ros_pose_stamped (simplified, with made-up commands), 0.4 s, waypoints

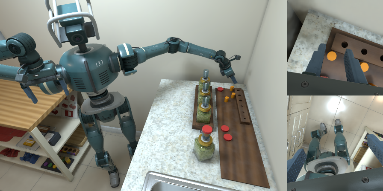R 321 -147 396, 0 0 -100, 0 -100 0, 110. L 189 877 93, 24 51 -83, 90 -43 0, 34. Base. Camera 937 92 761, -77 16 -61, 29 95 -11
right_pose: {position: {x: 0.3207, y: -0.1468, z: 0.3956}, orientation: {x: -1.000, y: 0.000, z: 0.000, w: 0.000}}
right_gripper: {position: 0.1100}
left_pose: {position: {x: 0.1890, y: 0.8766, z: 0.0929}, orientation: {x: -0.809, y: -0.510, z: -0.247, w: 0.157}}
left_gripper: {position: 0.0338}
base: {forward: 0.0000, left: 0.0000, turn_left: 0.000}

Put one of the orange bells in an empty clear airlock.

right_pose: {position: {x: 0.3206, y: -0.1469, z: 0.3956}, orientation: {x: -1.000, y: 0.000, z: 0.000, w: 0.000}}
left_pose: {position: {x: 0.1890, y: 0.8760, z: 0.0826}, orientation: {x: -0.809, y: -0.510, z: -0.248, w: 0.156}}
base: {forward: 0.0001, left: -0.0001, turn_left: 0.000}
